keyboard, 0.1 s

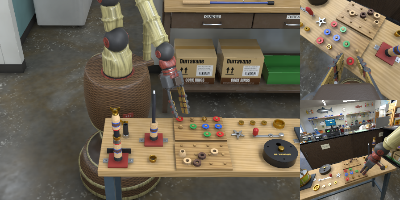R 139 1087 1406, 26 89 -36, -81 0 -59, 43. Base. Camera 1153, 0 59 81, 100 0 0

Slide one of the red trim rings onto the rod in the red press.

-
